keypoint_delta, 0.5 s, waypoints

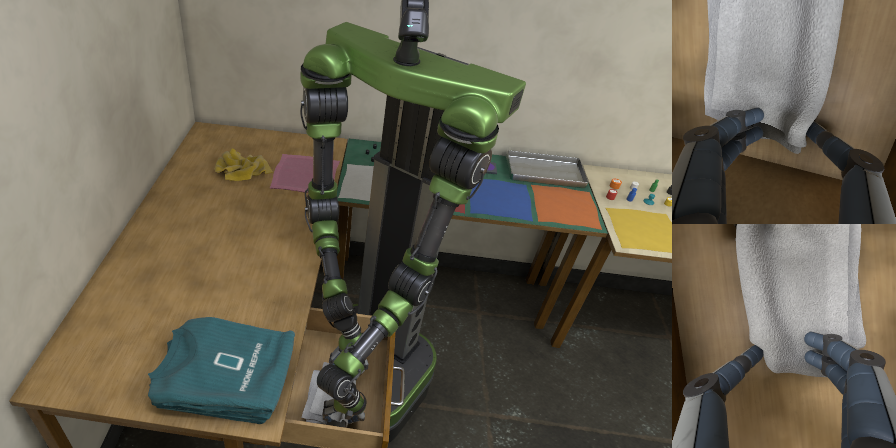R 100 1467 981, -15 93 -34, -98 -10 16, 45, tips 0 -32 146, 12 31 146, -12 30 147. L 81 1466 827, -19 97 16, 97 21 -10, 45, tips 0 31 146, 12 -30 147, -12 -31 147. Base. Camera 2113, 3 65 76, 100 -5 0

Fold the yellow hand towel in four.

R526415525481507513475493517t500500500i500500500m500501500 L523420494483499520477485515t500500500i500499500m500500500 B500500500
